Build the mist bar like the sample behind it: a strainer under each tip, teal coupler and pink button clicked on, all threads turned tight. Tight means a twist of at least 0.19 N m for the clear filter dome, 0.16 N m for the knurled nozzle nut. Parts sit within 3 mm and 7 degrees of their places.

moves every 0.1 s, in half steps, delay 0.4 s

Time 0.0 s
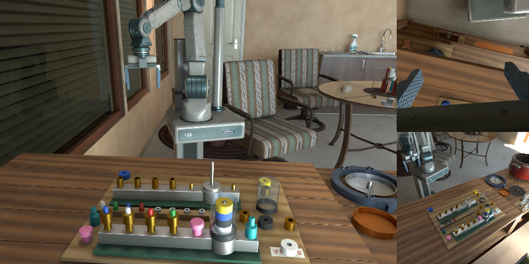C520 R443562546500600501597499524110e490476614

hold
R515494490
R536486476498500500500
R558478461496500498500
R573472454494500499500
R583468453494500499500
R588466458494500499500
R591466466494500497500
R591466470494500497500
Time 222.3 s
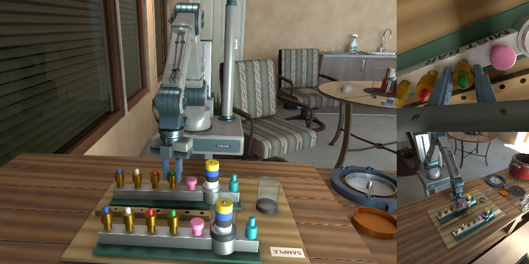C520 R480608438500600500591500458027e490496508

R498498501500610500500
R498498501500612500500
R498498501500610500500
R498498501500610500500
R498498501500610500500
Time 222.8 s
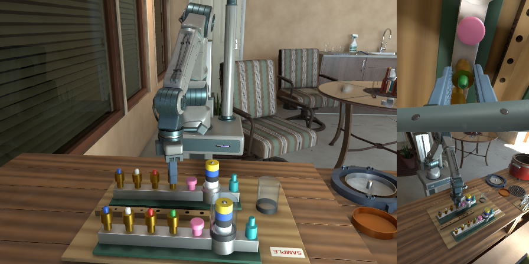C520 R480608438500600501511501401027e499497507

R500498500500610500500
R502500499500610500500
R500500500500612500500
R501500502500612500500
R501502502502600499500e542524492
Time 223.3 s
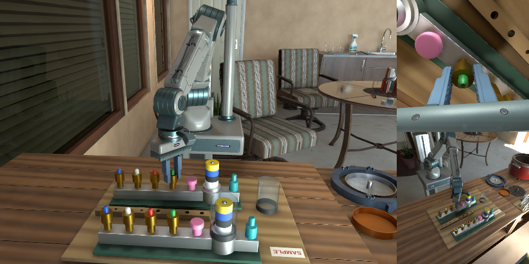C520 R480607438500600500420500439027e508499506

R500502500502580499500e551532487
R500502500500550500500e543530489
R500502500500522500500
hold
hold
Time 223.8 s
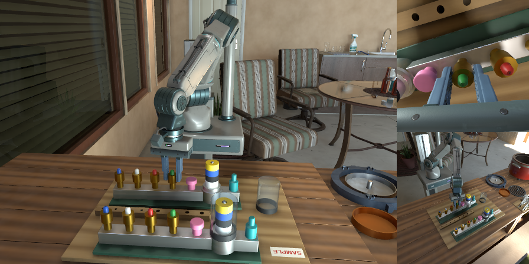C520 R480607438500600500408500540027e521505503

R500502500500504500511
hold
hold
hold
R500494500
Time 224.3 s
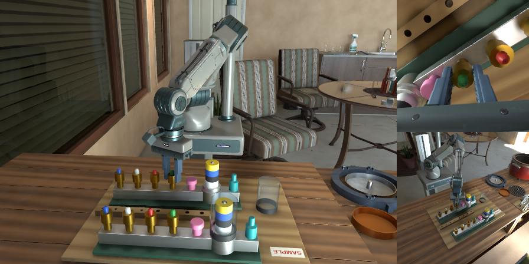C520 R480607438500600500415500552026e524507503

R500472500e508496507
R503446501500494500535e517492514
R520430500500472500500e526490523
R540426495500444500500e517480532
R556436492500420500500e503470536
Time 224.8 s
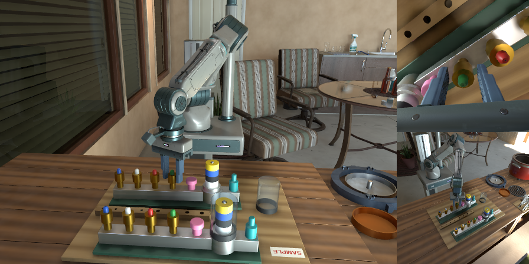C520 R480606438500600500416500554038e524507503

R564450491500406500500
R570470490500400500500
R570488490500398500500e485478520
R570496490500398500500e484482514
R570496490500398500500
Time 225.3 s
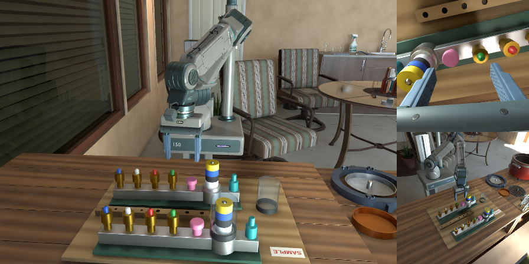C520 R489589437500600500400500509073e528502510

R570500490500398500500
R570506490500398500500
R570514490500398500500
R571518492500398500500
R570522490500398500500
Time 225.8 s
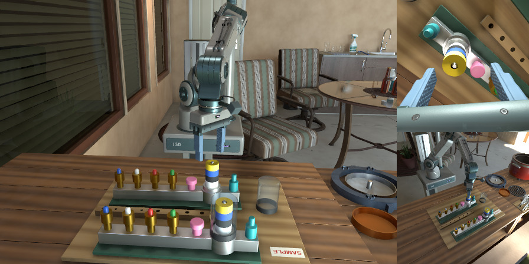C520 R508586434500600500435500424073e525497515

R570524490500398500500
R570524490500398500500
R571522492500400500500
R568522491500404500500
R560522492500412500500
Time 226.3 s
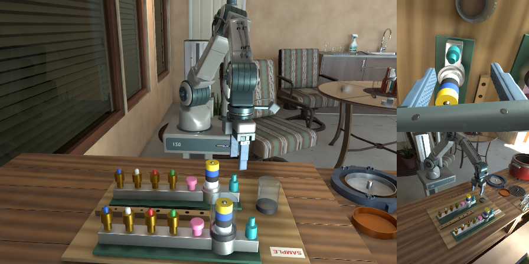C520 R528590431500600500526500403073e525498513

R544520495499436498500
R527514496499460498500
R512508497500480500500
hold
hold
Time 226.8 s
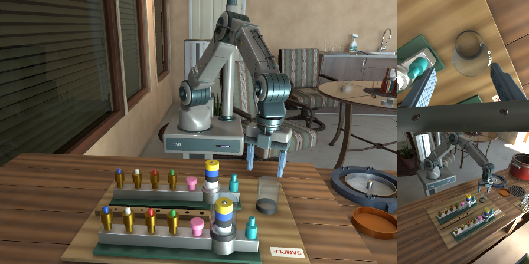C520 R545597429499600500591501458073e526503508

R499498503
R498502501
R500516500
R500532500
R500540500e512514492
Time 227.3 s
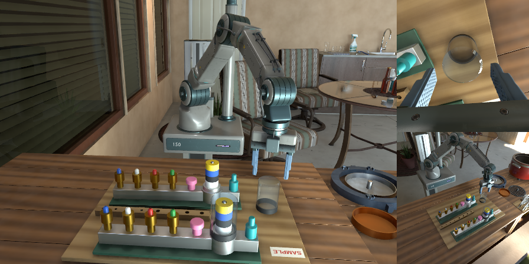C520 R548598429500600500596500470073e527504507

R498540501
R500534500
R500526500
R500514500
hold
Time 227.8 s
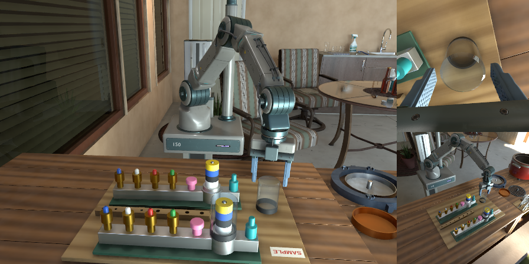C520 R548605429500600500595500470073e528506505

hold
R500500500500500500484
hold
hold
hold
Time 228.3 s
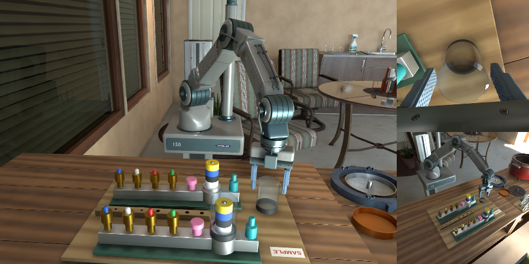C520 R548610429500600500595500470073e529509504

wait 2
R492478502500482500500
R485456505500462500500
R474436505500436500500
R468428506500416500500
R464422508500406500500
R462422509500402500500
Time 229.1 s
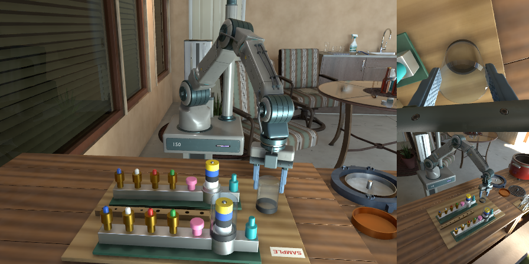C520 R547608429500600500597500475059e528508504

R462434509498400501500
R462450509498400501500
R462462509501402502500
R462468509501402502500
R462472509501400502500
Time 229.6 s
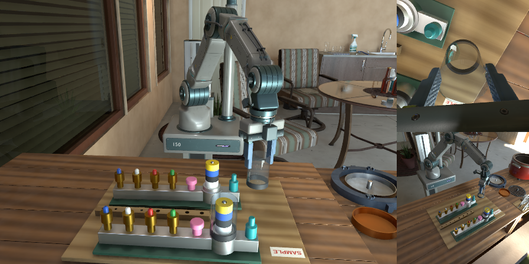C520 R539589431500600500587500549059e516498509

R462470509500400500500
R463472506500402500500
R461476507501402502500
R462482509501402502500e474490514
R462488509500400500500e475490513
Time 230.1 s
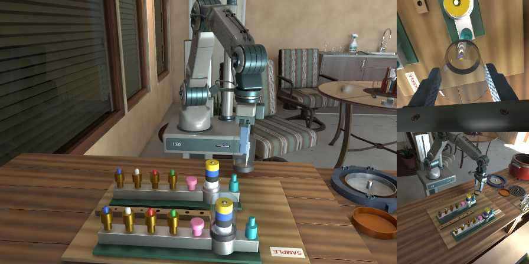C520 R529579433500600500513500599059e504492514

R462492509500400500500e470492512
R462496509500402500500
R464502508500406500500
R468508506500412500500
R476512505499434503500
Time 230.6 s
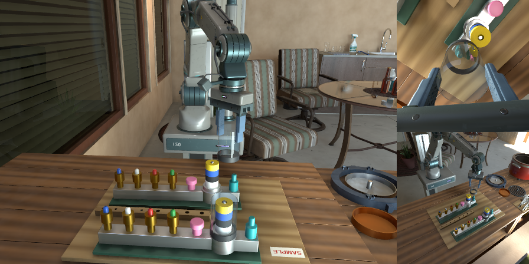C520 R519573435500600500428500570059e496489517

R484512503500460500500
R494506501500482500500
R498504501500494500500
hold
hold
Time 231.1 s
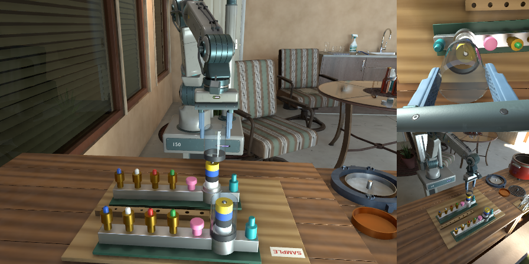C520 R510574437500600500400500496059e488488519

R497510499
R497524499
R500540500
R500550500
R500560500
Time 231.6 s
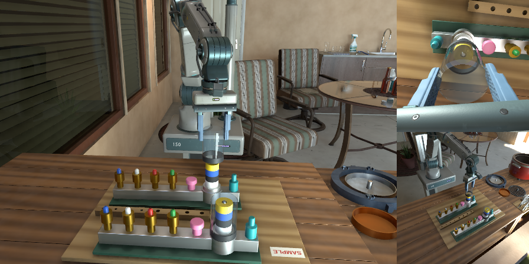C520 R509575437500600500401500487059e487489519

R500564500e487518475
R500550500e484516479
R498530501
R501514502
hold
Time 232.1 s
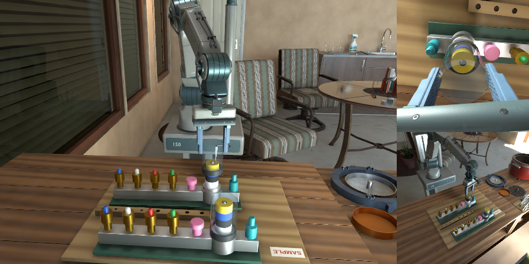C520 R509587437500600500401500488059e487491515

hold
hold
R500506500
R500514500
hold
